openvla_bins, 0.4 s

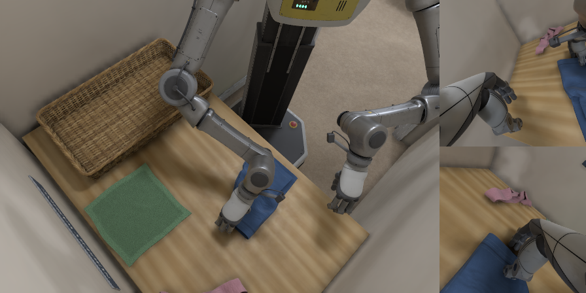R 50 243 1085, -3 43 90, -68 66 -33, 43, tips 14 21 134, 24 80 136, 7 80 135, -11 81 131. L 346 151 1009, -5 46 89, 19 -87 46, 42, tips 14 -22 134, 24 -80 135, 7 -80 135, -11 -81 131. Base. Camera 1089, 6 -46 -89

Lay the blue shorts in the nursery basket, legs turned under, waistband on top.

131 125 130 128 128 128 71 129 133 128 128 121 128 128 122 128 128 122 128 128 128 128 128 128 128 104 128 128 128 128 128 128 128 128 128 128 128 128 128 128 128
